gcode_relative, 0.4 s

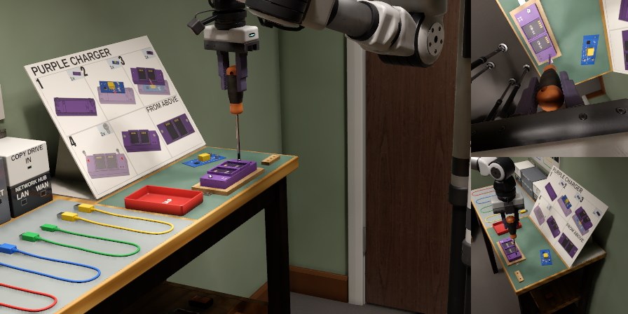R 593 -64 195, 0 -2 -100, 86 -51 1, 33. Camera 292 1515 518, 18 -94 -29, -98 -18 -5

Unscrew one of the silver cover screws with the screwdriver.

G91 G1 X-0.4 Y0.4 Z5.0 A-0.1 B0.1 C-2.1 S23.9
